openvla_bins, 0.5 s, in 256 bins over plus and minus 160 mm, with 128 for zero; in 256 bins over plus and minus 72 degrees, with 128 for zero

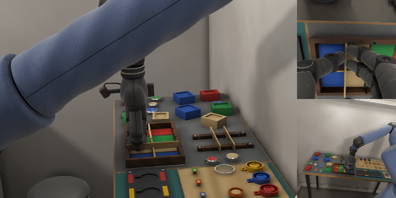R -29 108 1281, 5 94 34, -4 -34 94, 0, tips 0 -12 176, 15 8 178, -15 9 178. Base. Camera 550, -5 -95 -32

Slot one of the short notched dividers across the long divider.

128 135 131 128 128 127 0 128 128 128 128 128 128 128 128 128 128 128 128
